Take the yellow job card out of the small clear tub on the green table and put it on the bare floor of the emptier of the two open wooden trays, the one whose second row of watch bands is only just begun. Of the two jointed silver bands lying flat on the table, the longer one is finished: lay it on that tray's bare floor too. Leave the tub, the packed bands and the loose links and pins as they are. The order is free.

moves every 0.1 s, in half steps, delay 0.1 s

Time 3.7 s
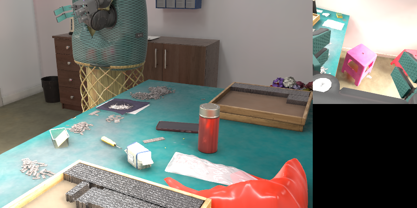C519 R406526604448530420417502555112e464417723

hold
R501504494503498501500
R503512482506494501500
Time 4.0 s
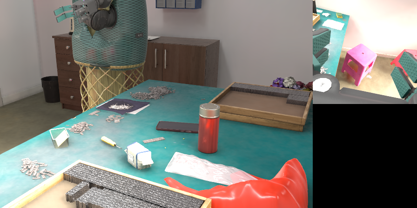C519 R406526604448530420417502555112e464417723

R506524461512490500500
R509538440520484501500
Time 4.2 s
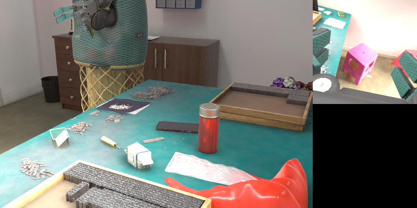C519 R406528601450532420415500553112e462416720

R510548427525478503500
R511554421527476502500
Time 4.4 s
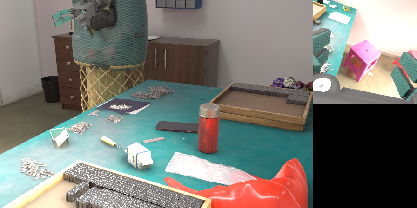C519 R407532593455539420412495547112e458416714

R512554419527474502500
R512554419527474502500
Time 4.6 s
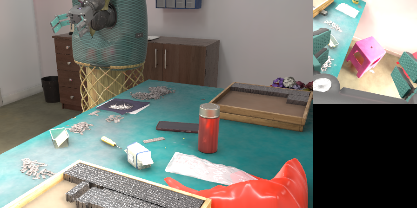C519 R408538585462547420408490538112e452416705

R512552419529474500500
R513550420529476500500
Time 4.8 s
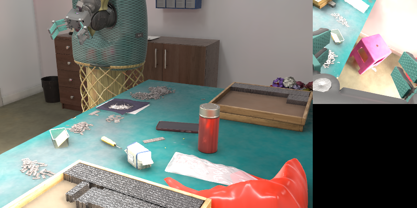C519 R410544576469555422405486528112e446418696

R512548423529476500500
R512546426529476500500e452528426
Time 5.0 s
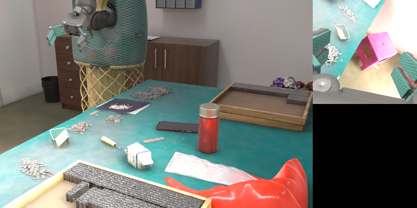C519 R411550567476563426403483518112e442420687

R510544427529476500500e466534429
R511542429529478500500
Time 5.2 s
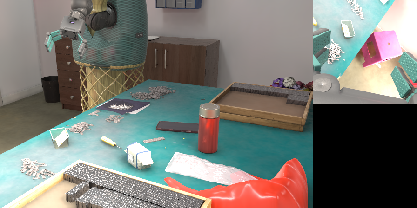C519 R412555559482571432402482507112e438423679

R515540431529478500500e523552433
R514538434530478502500e539560432
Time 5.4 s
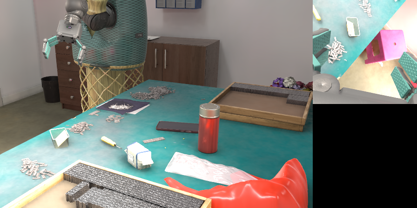C519 R413560551487578439402481497112e438428672

R510536434529478500500e546568430
R511534436531480499500e534572431
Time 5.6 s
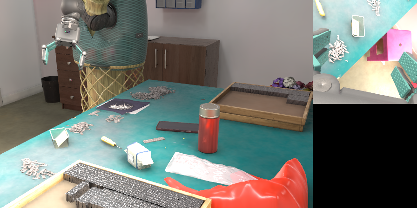C519 R414564543491585448403482487112e442435664

R512534438532482501500
R508534438530482502500e526588426
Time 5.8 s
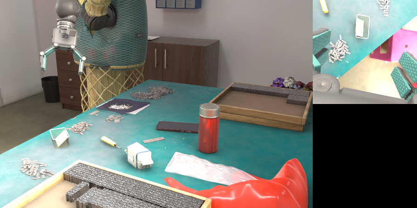C519 R415568536495591458404484478112e446443656

R509540437530484502500e520598423
R512546438530484502500e510606422
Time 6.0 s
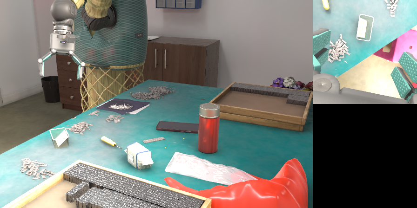C519 R416572529496595469406487470112e449453648

R508548445527490502500e514612429
R507546455521496503500e511602443
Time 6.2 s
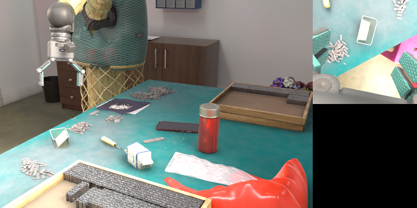C519 R417577522497598480408490463112e451465639

R507538470514498503500
R504524483507500503500
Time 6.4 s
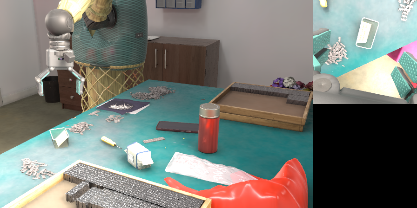C519 R417582517496599488408491462112e452476633

R500510493
R502500499500500500500
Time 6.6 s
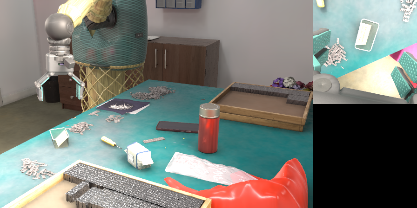C519 R417585516495599490408491462112e451482630

hold
hold
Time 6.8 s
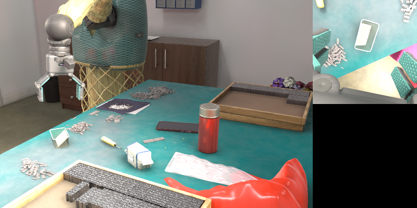C519 R417585516495599490408492462112e451483629

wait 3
R501496502
hold
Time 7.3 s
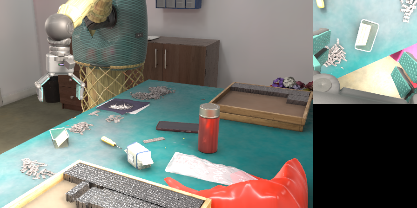C519 R417585516495599490408492462112e451483629

hold
R501500502500500500460
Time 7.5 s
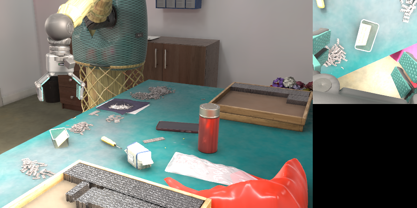C519 R417584516495599490408492462112e451483630

R503508501500500500460
R502520499503500501460
